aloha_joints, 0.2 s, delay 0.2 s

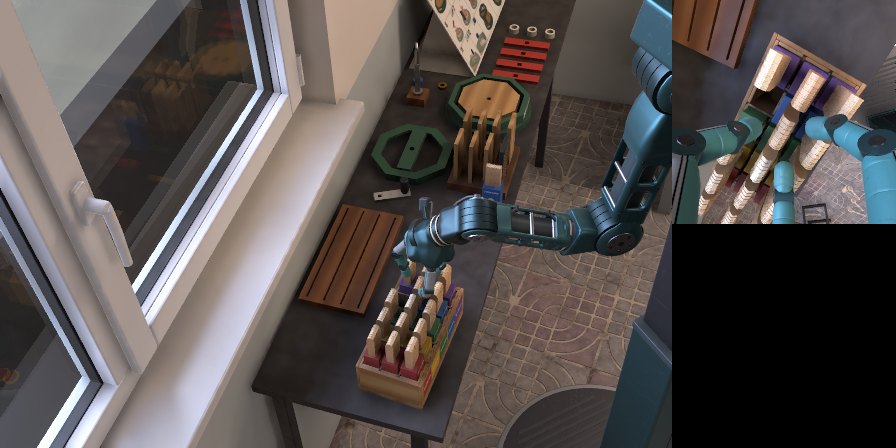R joints -73 3 112 -28 -72 -148, 255 357 189, 15 10 -98, -77 -62 -18, 43, tips 0 -30 153, 26 15 153, -26 15 153. Torso joints 811. Base. Camera -703 859 1527, 64 -23 -73, -42 -90 -9
[-1.278, 0.044, 1.960, -0.482, -1.261, -2.577, 0.29, 0.000, -0.030, 0.153, 0.026, 0.015, 0.153, -0.026, 0.015, 0.153, 0.811, 0.000, 0.000, 0.000]

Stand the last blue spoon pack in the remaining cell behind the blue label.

[-1.107, 0.029, 2.117, -0.527, -1.464, -2.549, 0.30, 0.000, -0.031, 0.153, 0.027, 0.016, 0.153, -0.027, 0.015, 0.153, 0.811, 0.000, 0.000, 0.000]
